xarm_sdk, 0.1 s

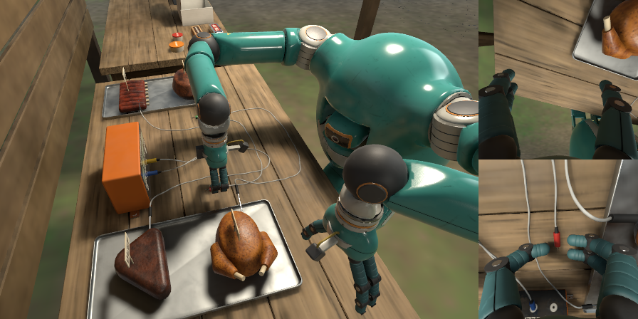R 500 -83 34, 4 -2 -100, 27 96 0, 24, tips 0 -21 129, 12 20 130, -12 20 130. L 450 287 140, 0 0 -100, 0 -100 0, 126, tips 0 75 145, 12 -74 147, -12 -74 147. Base. Camera 716 423 641, -36 -63 -69, -86 51 -1
right.set_servo_cartesian([500.3, -83.4, 33.9, -179.8, 2.6, 164.5])
right.set_gripper_position(160)
right.move_thumb(0.0, -20.7, 129.2)
right.move_index(11.5, 20.2, 130.1)
right.move_middle(-11.5, 20.2, 130.3)
left.set_servo_cartesian([449.5, 287.5, 139.8, 180.0, 0.0, 0.0])
left.set_gripper_position(850)
left.move_thumb(0.0, 75.1, 145.4)
left.move_index(11.5, -74.0, 146.5)
left.move_middle(-11.5, -74.1, 146.5)
base.move(0.0, 0.0, 0.0)

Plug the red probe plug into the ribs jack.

right.set_servo_cartesian([499.6, -84.2, 30.5, -179.8, 2.6, 164.5])
right.set_gripper_position(161)
right.move_thumb(0.0, -20.8, 129.2)
right.move_index(11.5, 20.3, 130.0)
right.move_middle(-11.5, 20.3, 130.2)
left.set_servo_cartesian([449.5, 287.6, 139.7, 180.0, 0.0, 0.0])
